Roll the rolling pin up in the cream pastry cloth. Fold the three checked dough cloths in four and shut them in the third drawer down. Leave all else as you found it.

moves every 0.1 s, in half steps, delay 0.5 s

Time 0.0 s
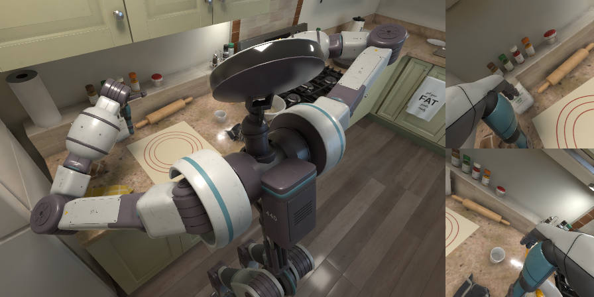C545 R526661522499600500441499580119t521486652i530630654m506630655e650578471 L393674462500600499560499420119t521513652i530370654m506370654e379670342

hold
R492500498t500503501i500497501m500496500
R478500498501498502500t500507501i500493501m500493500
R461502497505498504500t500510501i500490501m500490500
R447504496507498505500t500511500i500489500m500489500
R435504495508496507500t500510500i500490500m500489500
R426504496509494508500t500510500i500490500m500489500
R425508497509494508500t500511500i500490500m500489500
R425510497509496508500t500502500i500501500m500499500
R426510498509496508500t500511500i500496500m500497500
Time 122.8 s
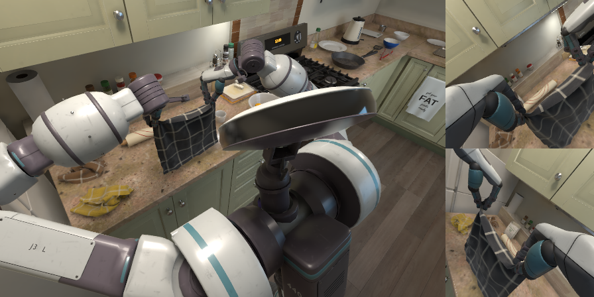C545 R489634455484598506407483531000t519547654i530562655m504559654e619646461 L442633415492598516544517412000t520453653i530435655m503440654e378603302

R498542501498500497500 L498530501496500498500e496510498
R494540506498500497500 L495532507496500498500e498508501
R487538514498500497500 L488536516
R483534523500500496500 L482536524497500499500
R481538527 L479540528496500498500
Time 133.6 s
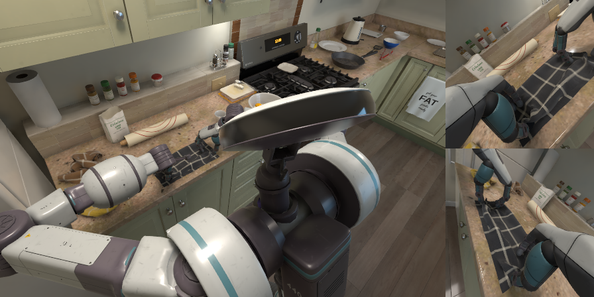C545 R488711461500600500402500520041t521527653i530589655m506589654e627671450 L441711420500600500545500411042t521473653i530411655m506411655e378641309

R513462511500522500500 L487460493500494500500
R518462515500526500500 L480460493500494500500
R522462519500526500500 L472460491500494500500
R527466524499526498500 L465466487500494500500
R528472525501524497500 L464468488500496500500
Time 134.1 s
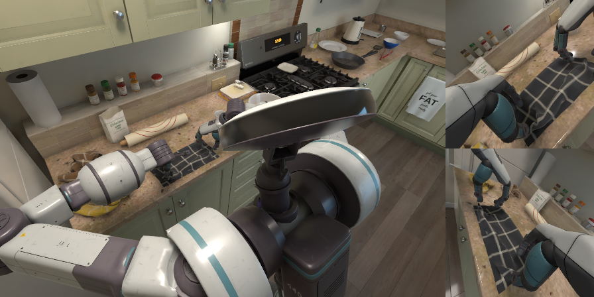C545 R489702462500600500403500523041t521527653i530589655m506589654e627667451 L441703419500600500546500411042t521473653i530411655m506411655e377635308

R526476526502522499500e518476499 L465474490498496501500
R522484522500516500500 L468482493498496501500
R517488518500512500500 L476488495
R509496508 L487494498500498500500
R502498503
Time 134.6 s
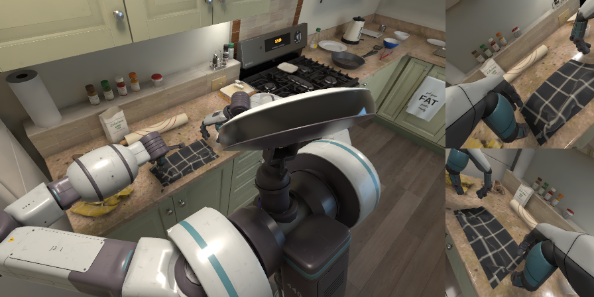C545 R494693466500600500410500543041t521527653i530589655m506589654e630664451 L435694417500600500550500413042t522473653i530411655m506411655e376632303

L500500500
hold
hold
R497500499500496500500
R495500498500492500500
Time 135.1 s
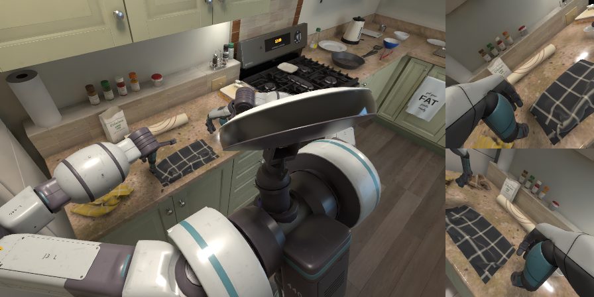C545 R499689471500600500416500555041t521527653i530589655m506589654e634660451 L428689415500600500552500415042t522473653i530411655m506411655e375629297

R490502499500484500500
R487502498500480500500
R485502497500476500500
R483504498500474500500
R483504498500472500500
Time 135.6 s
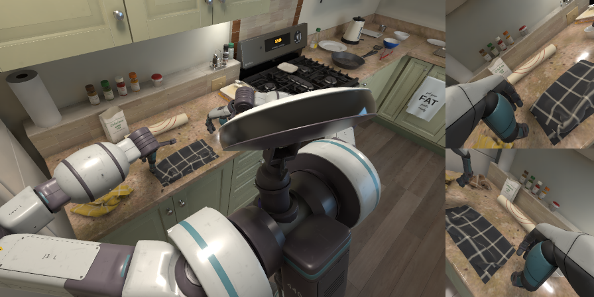C545 R498689471500600500415500552041t521527653i530589655m506589654e633660451 L428689415500600500553500415042t522473653i530411655m506411655e375629298

R485504497500472500500
R485506497498472501500
R485508497498472501500
R486508499500472500500
R487508498500472500500
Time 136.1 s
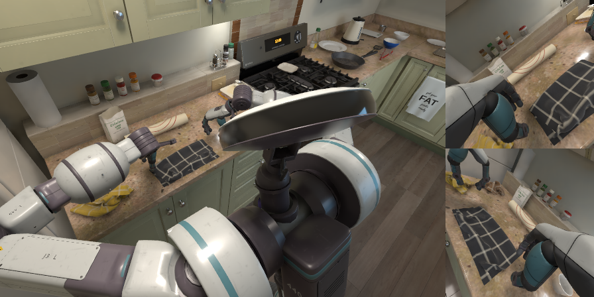C545 R494690470500600501405500533041t521527653i530589655m506589654e630661452 L428689415500600500553500415042t522473653i530411655m506411655e375629298

R487510498498472501500
R486512496498472501500
R489514497500472500500
R489514497500472500500
R489514497500472500500
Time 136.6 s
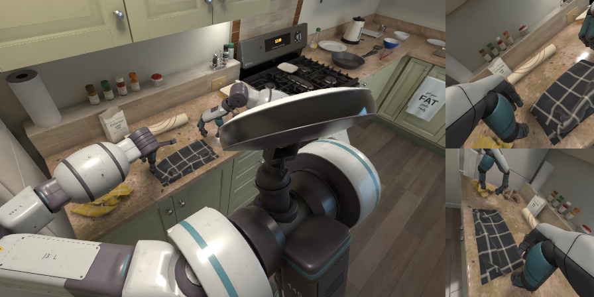C545 R491692469500600501400500510041t521527653i530589655m506589654e627663453 L428689415500600500553500415042t522473653i530411655m506411655e375629298

R489514497500474500500
R491516496500474500500
R491518496499472498500e476504507
R492518498499472498500
R493516499500472500500
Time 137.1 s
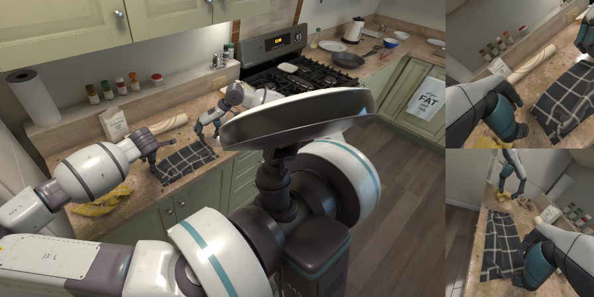C545 R488695469500600501401500484041t521527653i530589655m506589654e622665454 L428689415500600500553500415042t522473653i530411655m506411655e375629298

R494520497500472500500
R495520496500474500500
R494526497500478500500
R495534496499484498500
R496538498499488498500
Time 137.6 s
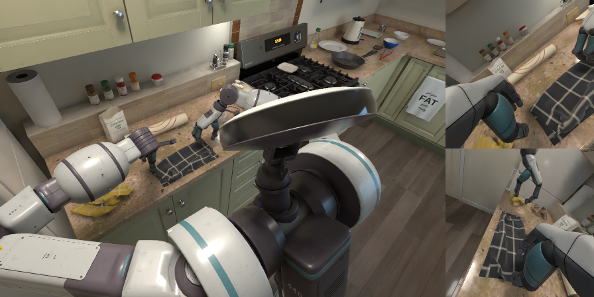C545 R485699468500600501408500460041t521527653i530589655m506589654e616667456 L428689415500600500553500415042t522473653i530411655m506411655e375629298

R496538498500488500500
R497532499500490500500
R499524498500494500500
R500512500
R500506500500498500500
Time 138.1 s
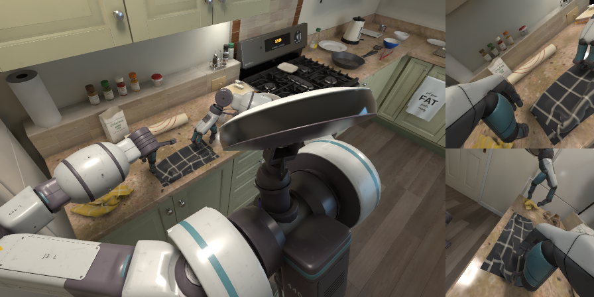C545 R484707467500600500418500442041t521527653i530589655m506589654e609672456 L428689415500600500553500415042t522473653i530411655m506411655e375629298

R500500500
hold
hold
R500502500
R500506500
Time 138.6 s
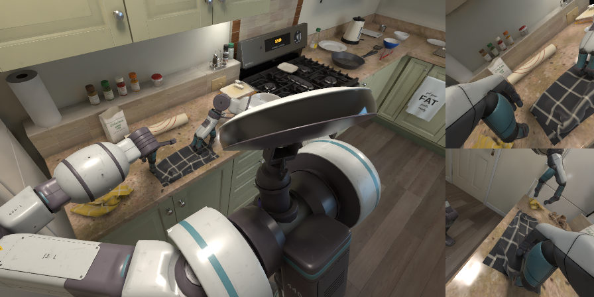C545 R483713467500600500422500438041t521527653i530589655m506589654e608674455 L428689415500600500553500415042t522473653i530411655m506411655e375629298

R500508500
R500506500
R500506500
R500506500
R500508500
hold
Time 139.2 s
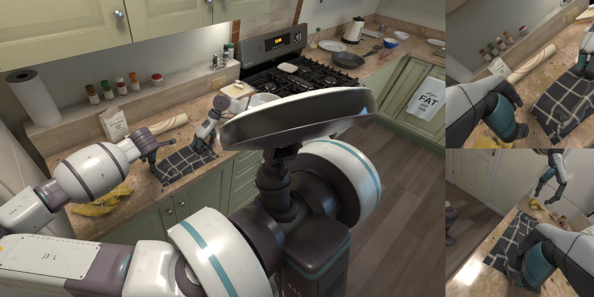C545 R483714466500600500422500438041t521527653i530589655m506589654e608674455 L428689415500600500553500415042t522473653i530411655m506411655e375629298

hold
Ri500498500m500499500
Rt500504500i500495500m500496500
hold
Ri500495500m500496500
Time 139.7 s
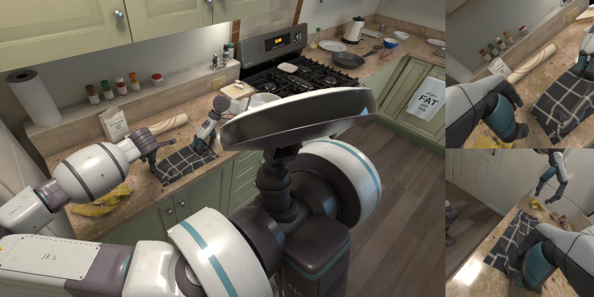C545 R483714466500600500422500438041t521527653i530588655m506589654e608675455 L428689415500600500553500415042t522473653i530411655m506411655e375629297

Rt500504500i500495500m500496500
Ri500495500m500496500
R500506500t500504500i500495500m500496500
Rt500504500i500495500m500496500
Rt501504500i500495500m500496500
Rt501504500i500494500m500496500
